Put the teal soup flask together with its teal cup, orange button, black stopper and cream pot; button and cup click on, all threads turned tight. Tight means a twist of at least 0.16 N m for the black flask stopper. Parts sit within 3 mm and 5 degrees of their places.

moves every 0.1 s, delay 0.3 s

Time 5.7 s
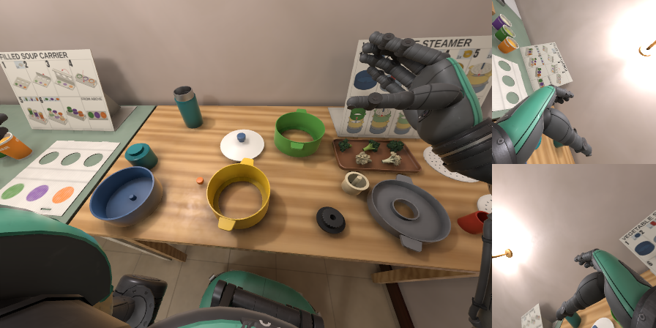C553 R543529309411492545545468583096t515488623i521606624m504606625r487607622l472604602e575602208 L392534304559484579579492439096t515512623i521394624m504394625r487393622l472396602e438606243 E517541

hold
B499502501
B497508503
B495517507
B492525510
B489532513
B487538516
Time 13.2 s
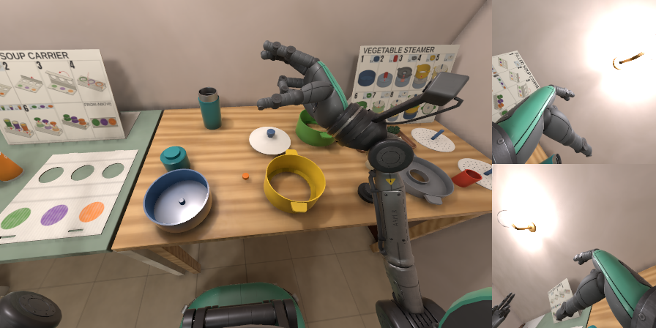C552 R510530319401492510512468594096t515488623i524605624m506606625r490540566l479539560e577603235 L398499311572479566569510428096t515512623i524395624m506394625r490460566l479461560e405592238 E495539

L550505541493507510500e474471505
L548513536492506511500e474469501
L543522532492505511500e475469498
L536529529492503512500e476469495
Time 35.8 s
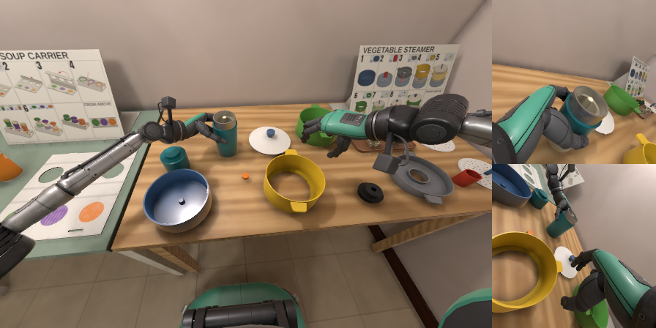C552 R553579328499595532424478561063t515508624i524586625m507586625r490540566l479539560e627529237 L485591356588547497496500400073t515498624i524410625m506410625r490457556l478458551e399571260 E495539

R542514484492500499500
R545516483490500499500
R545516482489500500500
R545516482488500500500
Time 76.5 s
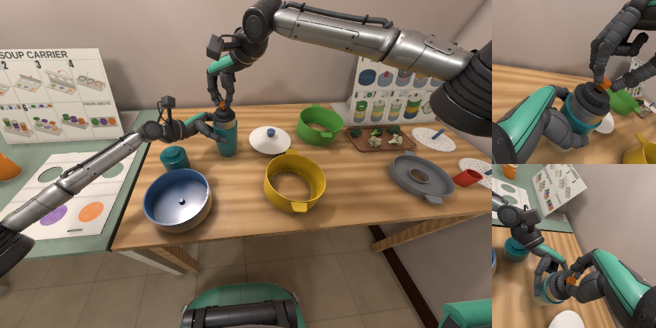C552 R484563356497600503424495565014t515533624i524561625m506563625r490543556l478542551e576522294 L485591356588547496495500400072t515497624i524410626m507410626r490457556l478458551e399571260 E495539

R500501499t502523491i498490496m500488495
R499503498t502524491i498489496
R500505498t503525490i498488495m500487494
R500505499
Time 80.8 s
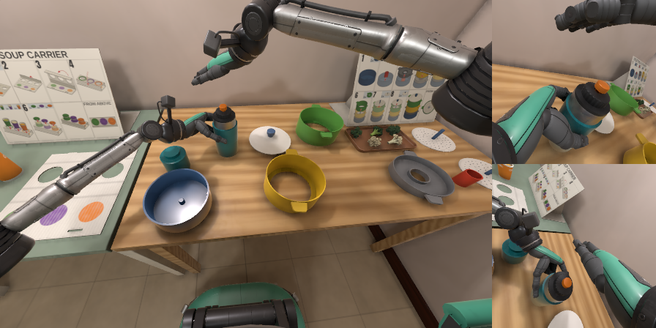C552 R484561356496600506427493568030t556603575i527643597m504653602r482645597l460622585e577521294 L485590356588547496495500400072t515497624i524410626m507410626r490457556l478458551e399571260 E495539

R496517502510513506500e500506501
R496517503510513507500e498509502
R496517503510513507500
R496517503510512507500
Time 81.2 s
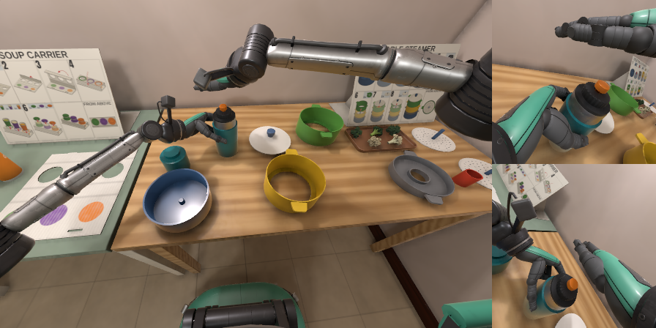C552 R482568358491597522442477578030t555604574i527643597m504654602r482645597l460623585e579523293 L485590356588547496495500400072t515497624i524410626m507410626r490457556l478458551e399571260 E495539

R496516503509511508500
R497516501507509507500
R498515501505506504500
R499515500503503502500
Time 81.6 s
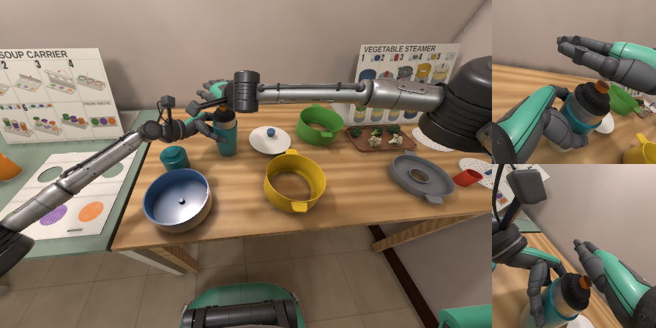C552 R480576360486591539463459583030t556603574i527643597m504654602r482645597l460623585e577531295 L485590356588547496495500400072t515497624i524410626m507410626r490457556l478458551e399571260 E495539

R499514500
R500508500
hold
hold
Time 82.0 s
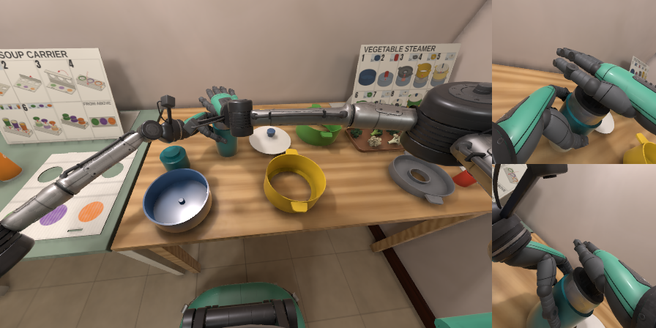C552 R479582361484588544470453583030t556603574i527643597m504654602r482645597l460623585e576537295 L485590356588547496495500400072t515497624i524410626m507410626r490457556l478458551e399571260 E495539

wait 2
R500505500
R500508500
R500511499
R500513499
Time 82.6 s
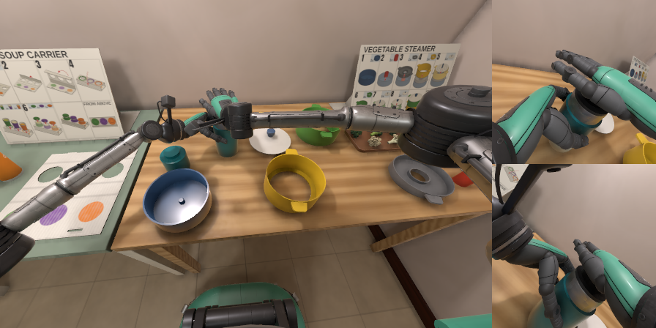C552 R479583361484588544470453583030t556603574i527643597m504654602r482645597l460623585e576538295 L485590356588547496495500400072t515497624i524410626m507410626r490457556l478458551e399571260 E495539

R501514499
R501516499
R501517499
R501518498
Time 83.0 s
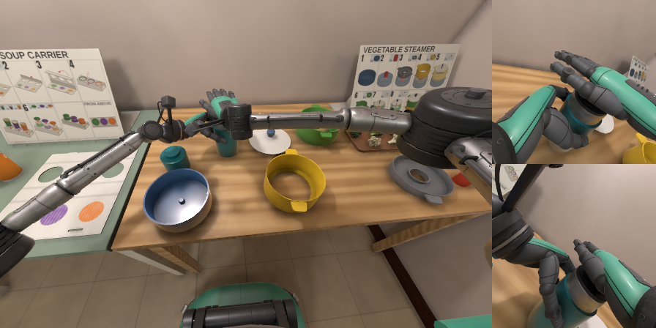C552 R479584362485588544470453583030t556603574i527643597m504654602r482645597l460623585e575539296 L485591356588547496495500400072t515497624i524410626m506410626r490457556l478458551e399571260 E495539

hold
R501519499 Lt505462495m499518497
hold
R501519499
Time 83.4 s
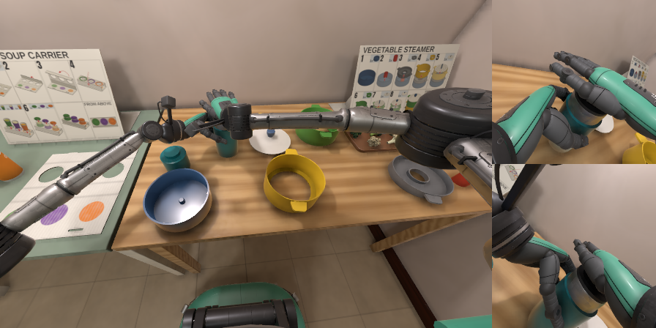C552 R479584362485589544470454583030t556603574i527643597m504654602r482645597l460623585e575539296 L485591356588547496495500400072t515497624i524410626m506410626r490457556l478458551e399571260 E495539

R500517500
hold
hold
R501497500
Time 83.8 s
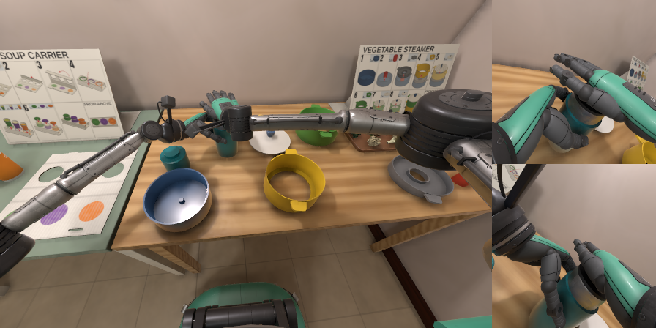C552 R479585362484588544470453583030t556603574i527643597m504654602r482645597l460623585e575539296 L484590356588547496495500400072t515497624i523410626m505410626r490457556l478458551e398571260 E495539

R501477499499501500500
R502461499498501499500e505477499
R505455495495500498500e506469498
R508457491492500497500
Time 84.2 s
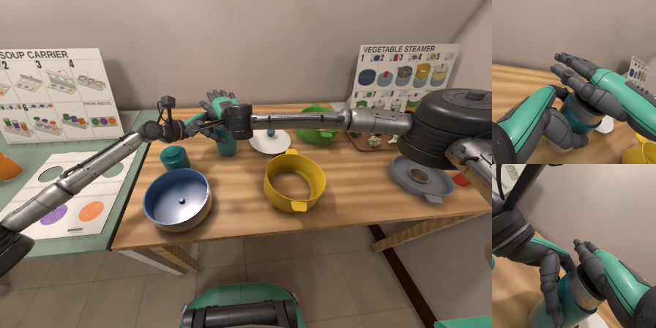C552 R480583361485589543470454584030t556603574i527643597m504654602r482645597l460623585e576539295 L485590356588547496495500400072t516497624i523410626m506410626r490457556l478458551e399571260 E495539

R509462491490500496500
R507470494491500497500 Lt502462495
R504478496494500498500
R502488497497500499500
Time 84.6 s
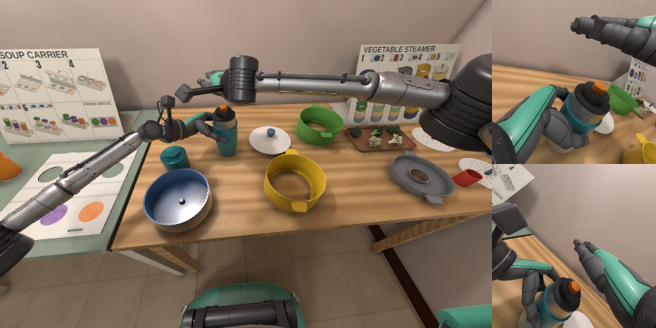C552 R482565358488593535469463588030t556603574i527643597m504654602r482645597l460623585e578528295 L485590356588547496495500400072t516497624i523410626m506410626r490457556l478458551e399571260 E495539

R501496498
hold
hold
hold
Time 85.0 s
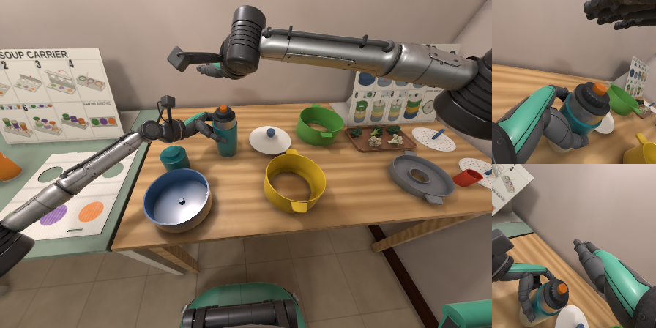C552 R484558356490596527468471590030t556603574i527643597m504654602r482645597l460623585e578523294 L485590356588547496495500400072t515497624i523410626m506410626r490457556l478458551e399571260 E495539

Rt510493504i500496505m500498502r500498502
Rt523468521i499484516m501487511r501480515l501493507
Rt514438538i498474521m502473518r504428519l507458520
Rt480414545i497468521m502460519r507402485l516424501
Rt441414530m501470512r506424455l517428469
Ri499488506m500480505r504467451l505459459
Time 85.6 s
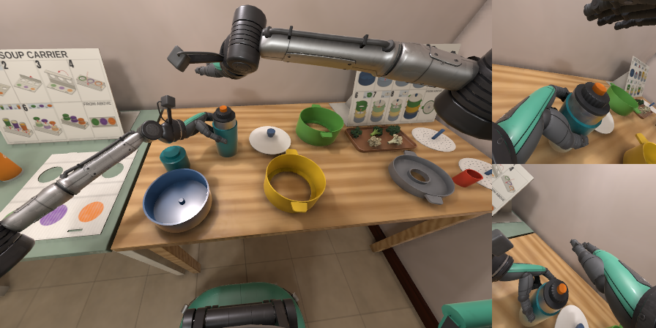C552 R484558356490596528468471590034t567595580i526638603m504650606r483640602l460621586e578523294 L485590356588547496495500400072t515497624i523410626m506410626r490457556l478458551e399571260 E495539

Rt467471499l506491472
Rl504500493
R500499499t495496499r500500498l502501496 Lt502471498i499515500m500514499
R502494499500500501500 Lt501490500i500505500m500505500
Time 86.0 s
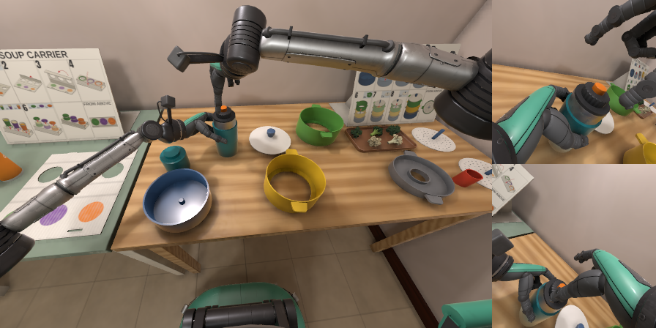C552 R484558356490596528468471590096t528498626i524607624m506610625r490541574l475538570e578523294 L485590356588547496495500400072t515497624i523410626m506410626r490457556l478458551e399571260 E495539

R504489499500501502500l501500498 L499499500t500501500i500499500m500499500
R507492498499502505500e510497496 Lt500501500i500499500m500499500
R509497497499503507500 Lt500501500i500498500m500498500
R511499497499503509500 Lt500501500i500498500m500498500
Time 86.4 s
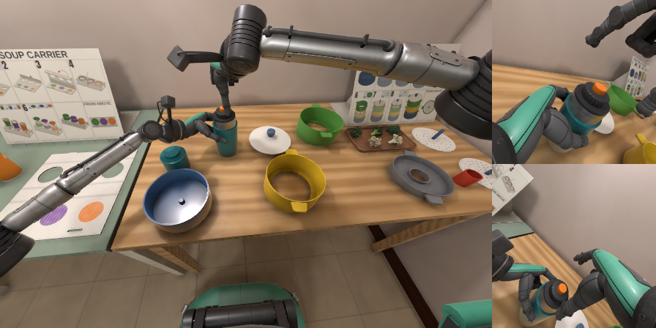C552 R484556356489596528469470590096t515488623i523606624m506606625r490540566l479539560e579522293 L485590356588547496495500400074t515498624i523410626m506409626r490457556l478458551e399571260 E495539

R512499498499503509500 L497498499t501505500i500494500m500495500r500501501l500501501
R512500498499504509500 L485492500t501510500i500489500m500490500r500500503l500502504
R512500497498504509500 L472485500t501511499i500489499m500488500r500501504l500501503
R511500496498503509500 L464478500502501503500t500507499r500502507l501501505
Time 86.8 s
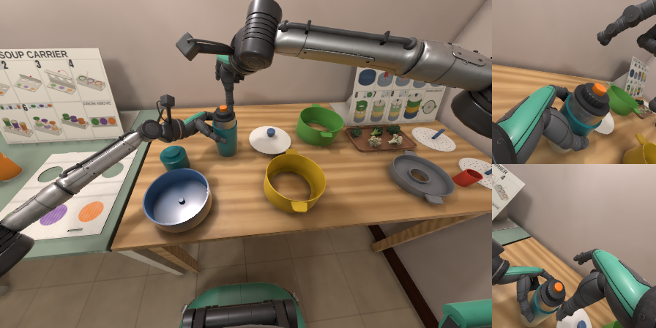C552 R488554355481594527475469592096t515488623i523606624m506606625r490540566l479539560e584523291 L484590356588547496495500400078t514501624i523408626m506407626r490457556l478458551e399571260 E495539

R511501497498503509500 L464474498505502506500i500497499m501495499l501501504
R511502498498503509500 L476473496508503509500r500501504l501501504
R511502498498503509500 L488476494510504512500r500500502l500500502
R509505498498503509500 L493477494511504514500r500500502l500500502
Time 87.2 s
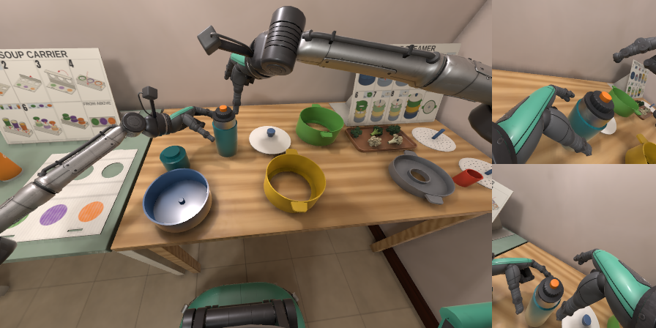C552 R492554354470592526484468593096t515488623i523606624m506606625r490540566l479539560e591526288 L474584356587548496495501400096t515512623i523395625m506395626r490459561l478460555e394568257 E495539

R507507498498503509500 L494478494511505514500l500500501
R505509498498504509500 L494478494511506514500
R504510499498504509500 L494478494511506514500e493483500
R503511499498503509500 L494480493510506514500
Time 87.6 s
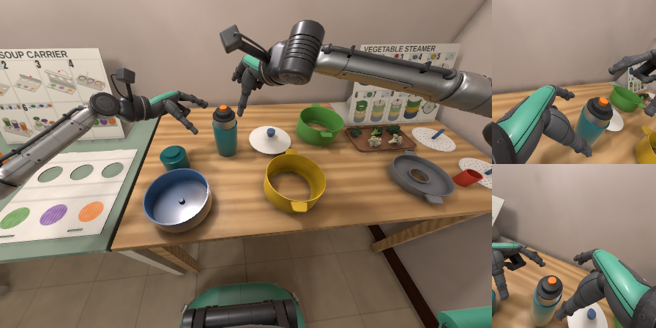C552 R496556353459587525493469595096t515488623i523606624m506606625r490540566l479539560e597530285 L466574354578563500489514402096t515513623i523396625m507393625r490460565l479461559e389562255 E495539

R504511499497503509500 L494483493509506515500
R504511499497502509500 L494488492510506515500
R504511499498502509500e506507494 L492493492510506514500
R504511499497503509500 L492499492509507514500
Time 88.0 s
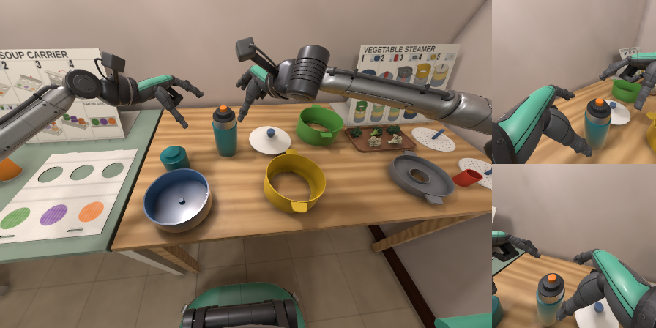C552 R498560353448582525502472596096t515488623i523606624m506606625r490540566l479539560e601535282 L462566352563577506476526407096t515513623i523396625m507393625r490460566l479461560e386556255 E495539

R504511499497503509500 L492503492509507515500
R504511499497503509500 L491509491510506515500
R503512499497502509500 L491513491510506514500
R503511499497502509500 L491514491508507515500
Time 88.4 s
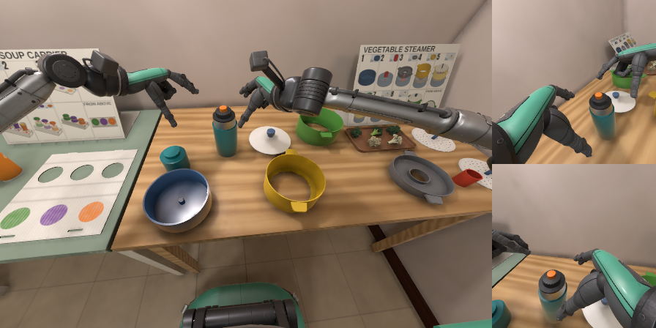C552 R499565353439575524509477597096t515488623i523606624m506606625r490540566l479539560e604539280 L458563349546588513461533414096t515513623i523396625m507393625r490460566l479461560e384552253 E495539

R504511499497502509500 L491515491507507515500
R504512499496502509500 L491516490506507516500
R503512499496502509500 L490516490505507516500
R503511499497502509500 L490515491503508516500
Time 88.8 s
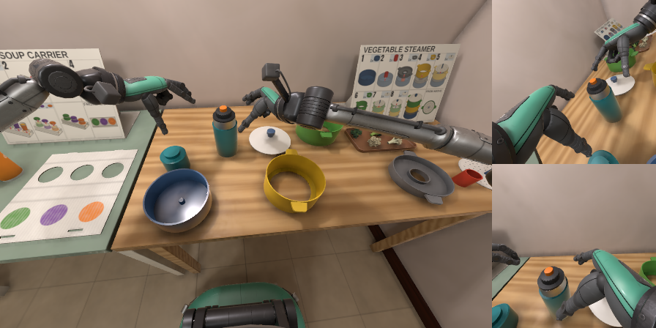C552 R501569352430567523516483597096t515488623i523606624m506606625r490540566l479539560e606544277 L454568345527594522445534423096t515513623i523396625m507393625r490460566l479461560e381551249 E495539

R504511499497502509500 L491516491501508517500
R504511499496502508500 L491516491501508517500
R503510499496502508500 L491516491500507516500
R502508500497501507500 L491514492499506515500
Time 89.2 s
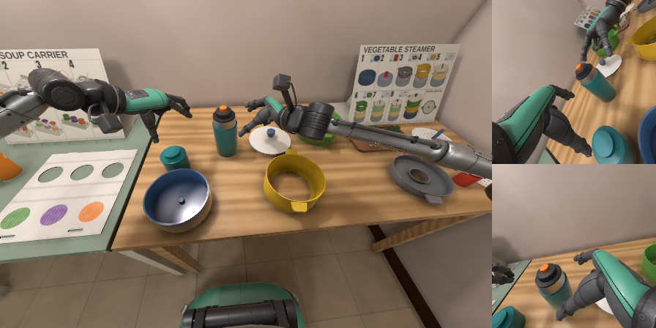C552 R502574352422558522520490597096t515488623i523606624m506606625r490540566l479539560e608548274 L449576341507596528430524433096t515513623i523396625m507393625r490460566l479461560e379550246 E495539

R502506500498501505500 L493511494499505512500
R502504500 L496507497499504507500
R501502499500500501500 L499503498
R500500500500500501500 L500500499500500501500
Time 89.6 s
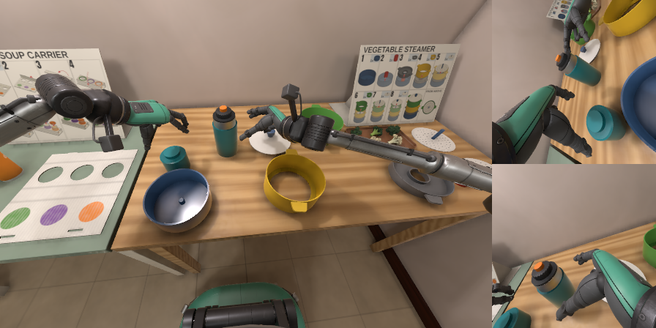C552 R503578352416550521523498597096t515488623i523606624m506606625r490540566l479539560e609552271 L444582338486595529419506441096t515513623i523396625m507393625r490460566l479461560e379549246 E495539

hold
hold
R500500499
hold
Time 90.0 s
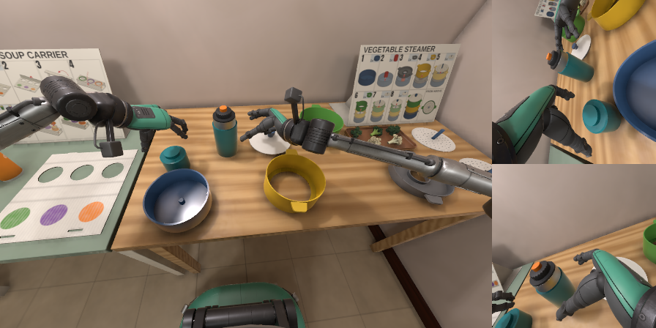C552 R503579352414547521524500597096t515488623i523606624m506606625r490540566l479539560e609553270 L442584337481594529417500444096t515513623i523396625m507393625r490460566l479461560e379549246 E495539

hold
R500500500
hold
R498501501 L500501500
R490505504e492502508 L502508497
R481510507t500504501i500497501m500497500 L504516495t500497501i500502500m500503500
R475513508t500507502i500495502m500495500 L502521497t500495501i500504500m500506500
R473514507t500507501i500496501 L501522499i501503500
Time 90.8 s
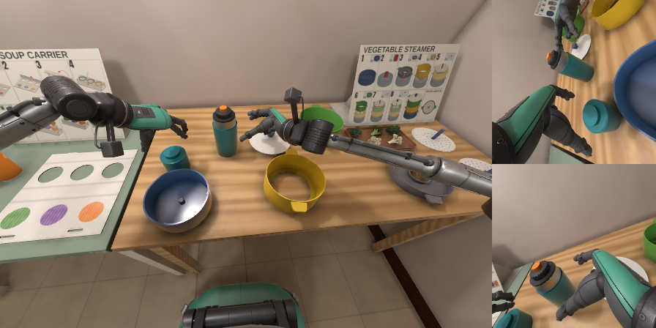C552 R503580352414547521524500597096t515488623i523606624m506606625r490540566l479539560e609554271 L442584337481594529417500444096t515513623i523396625m507393625r490460566l479461560e379549246 E495539

R476512506t500505501i500495501m500495500 L500521499t500496501m500506500
R480511504t500503500i500498500m500495500 L500518499t500494500i501497498m500506500
R485508503i501501499m500495500 L500514499t500494500i500496498m500506500
R489505502i501504498m500495500 L500510500i500492498m500506500
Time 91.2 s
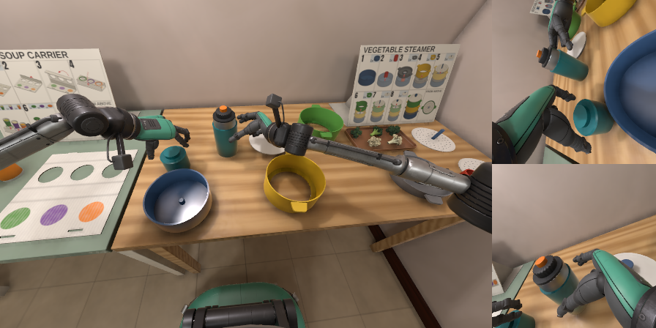C552 R493585355414547521524500597093t515493624i523601626m506602625r490540566l479539560e601558277 L443593336481594528417500444092t515508624i523404627m507398625r490460566l479461560e379552245 E495539

R493503501t500496499i501508498m500495500 Lt500495500m500505500
Ri500508498m500495500 Lt500494500m500505500
Rm500495500 Lt500494500m500505500
Rm500495500 Lt500498500m500501500
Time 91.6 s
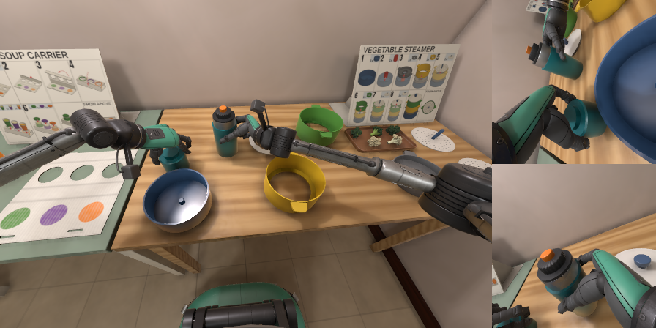C552 R486589357414547521524500597084t515497625i523596627m506596625r490540566l479539560e594563280 L443599336481594529417500444083t515502624i523403627m506405625r490460566l479461560e380554244 E495539

Rm500495500 Lt500492501i500504501m500505500r500500499l500500499
Rt500509502i500497501m500497500r500500499l500500499 Lt500483501i500508502m500509500r500500497l501500497
Rt501517503i500493502m500494499r500500497l500500498 Lt500478500i500509502m500512499
Rt501523503i500490503m500491499l501500497 Lt500481500r500500497l501499497
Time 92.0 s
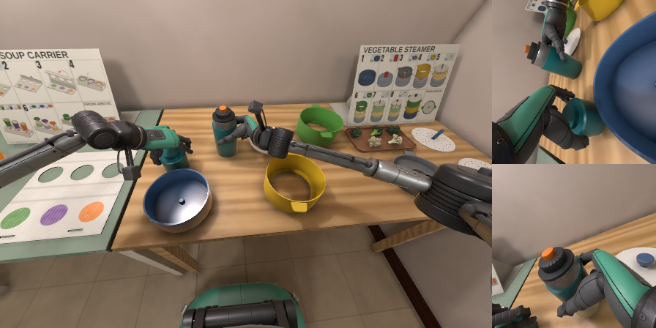C552 R486589357414547521524500597090t515492624i524603625m506591625r490540566l479539560e594563280 L443600336481594529417500444081t516499624i524397625m506408625r490460566l479461560e380554244 E495539

Rt501518502r500500497 Lt499481499i499505501m500515498r500500497l501500497
Rt500516501i500495501m500488499r500500497l501501497 L500500500l500500498
Rr500500497 Lr500500497l500500498
Rr500500497l500500498 Li500503501m500515499l500500498
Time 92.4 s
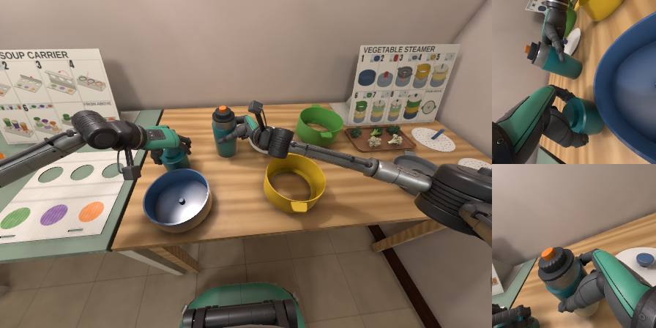C552 R485589357414547521524500597079t515500626i524597627m506590625r490540564l479539558e594563280 L443599336481594529417500444075t516495625i524404627m506407625r490460563l479461557e380554244 E495539

Rt500517501i500499500r500500497l500500498 Lt500481499r500499497l500499498
hold
Rr500501497l500501498
Li499505501m500514499r499499498l500499499
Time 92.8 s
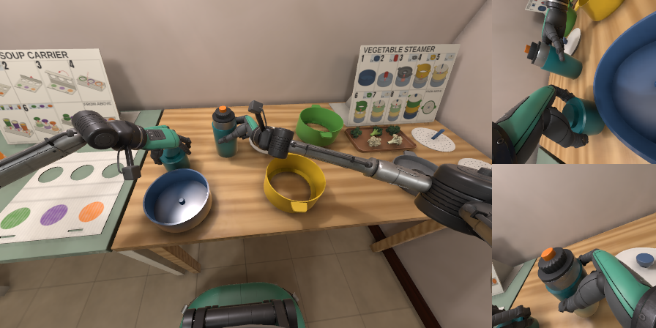C552 R486589357414547521524500597078t515499626i524594628m506589625r490540560l479539555e594563280 L443599336481594529417500444075t515495625i524403627m506407625r490460559l479460553e380554244 E495539

hold
Rt501517501r499501499l500501499 L500498500
L500486500499502500500
L500471500499504500500r500499499l500499499e498488504
Rr500502499l500501499e501496502 L501458500500506500500
L503451501500508500500
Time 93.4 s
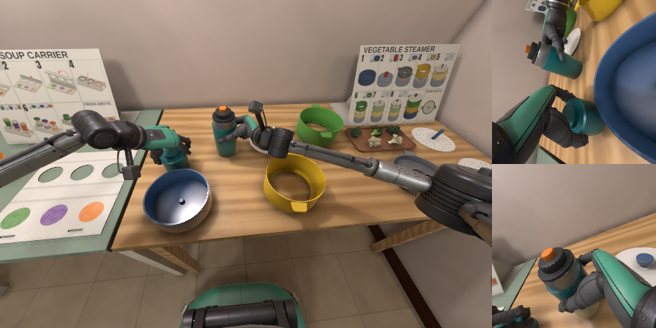C552 R486589357414547521524500597078t515499625i524595628m506589625r490541557l478541552e594563280 L443599336481594528417500444075t515496625i523404627m506408625r490458556l478459552e380554244 E495539

L508450504499509499500
L513451507499509499500
L517453509500509500500
L521454510500510500500
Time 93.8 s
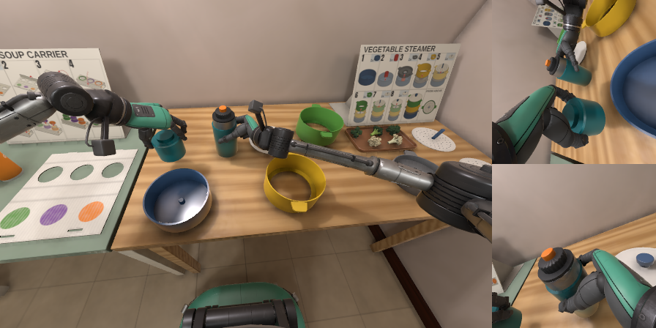C552 R486589357414547521524500597078t515499625i524594628m506589626r490543556l478542551e594562280 L444580336484594530412500453075t515496625i523404627m506408625r490457556l478458551e379548247 E495539

L524456511500510500500
L526460512500510500500
L533472516500510500500e526488532
L540485519500509500500
